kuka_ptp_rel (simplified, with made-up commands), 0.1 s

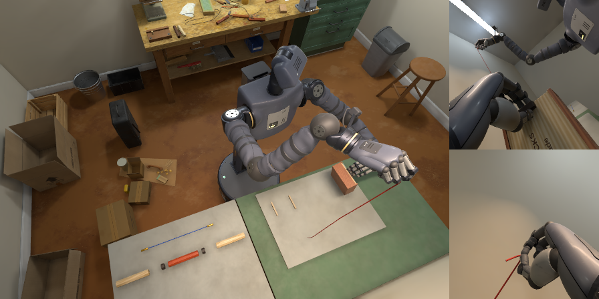R joints 109 12 -31 69 36 -72 20, 647 -94 1617, 78 24 -57, 55 17 82, 0, tips 17 41 107, 19 51 108, 6 45 63, -10 43 56, -22 42 51. L joints 35 44 -32 63 156 -100 -98, 482 241 1032, -11 -92 -38, 14 37 -92, 8, tips 16 -35 123, 21 -59 125, 4 -58 125, -13 -56 121, -28 -55 109. Torso joints 743. Base. Camera 647 -580 2170, -44 23 -87, 47 88 0

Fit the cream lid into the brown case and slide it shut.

R: GRIP(0.2)
L: GRIP(0.0)
